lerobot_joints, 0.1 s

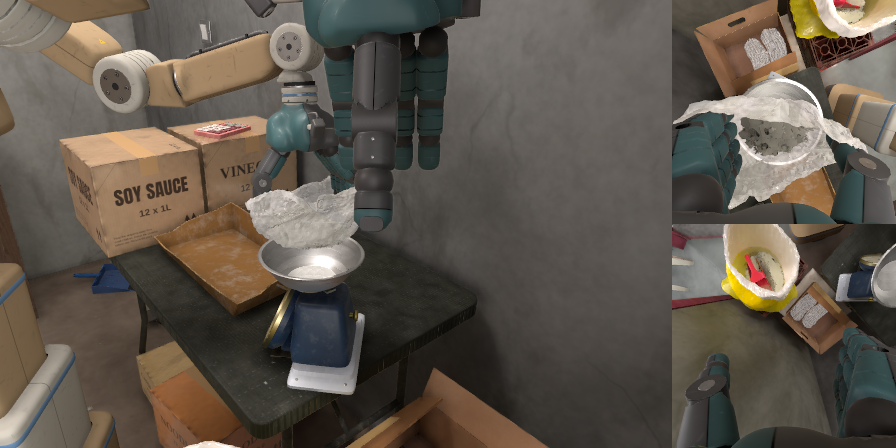R joints 73 28 41 17 -112 -79, 715 -362 1260, 5 -8 -100, 23 97 -6, 156, tips 0 -96 181, 43 93 184, 14 93 184, -14 93 184, -43 93 184. L joints 55 -5 56 12 -102 36, 647 11 1068, 3 -15 -99, -97 -25 1, 132, tips 0 77 183, 43 -81 185, 14 -81 185, -14 -81 185, -43 -81 185. Torso joints 709. Camera 641 -774 1392, 7 91 -41, 100 -7 1
{"right_j1.pos": 73.0, "right_j2.pos": 27.8, "right_j3.pos": 41.1, "right_j4.pos": 17.4, "right_j5.pos": -112.3, "right_j6.pos": -79.3, "right_grip.pos": 100, "right_thumb_x.pos": 0.0, "right_thumb_y.pos": -95.9, "right_thumb_z.pos": 180.6, "right_index_x.pos": 42.7, "right_index_y.pos": 92.9, "right_index_z.pos": 183.7, "right_middle_x.pos": 14.2, "right_middle_y.pos": 92.9, "right_middle_z.pos": 183.7, "right_ring_x.pos": -14.2, "right_ring_y.pos": 92.9, "right_ring_z.pos": 183.7, "right_little_x.pos": -42.7, "right_little_y.pos": 92.9, "right_little_z.pos": 183.7, "left_j1.pos": 55.3, "left_j2.pos": -5.1, "left_j3.pos": 55.8, "left_j4.pos": 11.8, "left_j5.pos": -102.5, "left_j6.pos": 36.0, "left_grip.pos": 85, "left_thumb_x.pos": 0.0, "left_thumb_y.pos": 77.4, "left_thumb_z.pos": 183.1, "left_index_x.pos": 42.7, "left_index_y.pos": -80.7, "left_index_z.pos": 184.8, "left_middle_x.pos": 14.2, "left_middle_y.pos": -80.7, "left_middle_z.pos": 184.8, "left_ring_x.pos": -14.2, "left_ring_y.pos": -80.7, "left_ring_z.pos": 184.8, "left_little_x.pos": -42.7, "left_little_y.pos": -80.6, "left_little_z.pos": 184.8, "t1.pos": 709.1}

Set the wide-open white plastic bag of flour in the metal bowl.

{"right_j1.pos": 73.0, "right_j2.pos": 27.8, "right_j3.pos": 41.1, "right_j4.pos": 17.4, "right_j5.pos": -112.4, "right_j6.pos": -79.3, "right_grip.pos": 100, "right_thumb_x.pos": 0.0, "right_thumb_y.pos": -95.8, "right_thumb_z.pos": 180.6, "right_index_x.pos": 42.7, "right_index_y.pos": 92.8, "right_index_z.pos": 183.7, "right_middle_x.pos": 14.2, "right_middle_y.pos": 92.8, "right_middle_z.pos": 183.7, "right_ring_x.pos": -14.2, "right_ring_y.pos": 92.8, "right_ring_z.pos": 183.7, "right_little_x.pos": -42.7, "right_little_y.pos": 92.8, "right_little_z.pos": 183.7, "left_j1.pos": 54.9, "left_j2.pos": -5.6, "left_j3.pos": 52.9, "left_j4.pos": 11.3, "left_j5.pos": -98.3, "left_j6.pos": 35.8, "left_grip.pos": 91, "left_thumb_x.pos": 0.0, "left_thumb_y.pos": 84.3, "left_thumb_z.pos": 180.6, "left_index_x.pos": 42.7, "left_index_y.pos": -83.2, "left_index_z.pos": 184.4, "left_middle_x.pos": 14.2, "left_middle_y.pos": -83.7, "left_middle_z.pos": 184.3, "left_ring_x.pos": -14.2, "left_ring_y.pos": -83.7, "left_ring_z.pos": 184.3, "left_little_x.pos": -42.7, "left_little_y.pos": -83.1, "left_little_z.pos": 184.4, "t1.pos": 709.1}
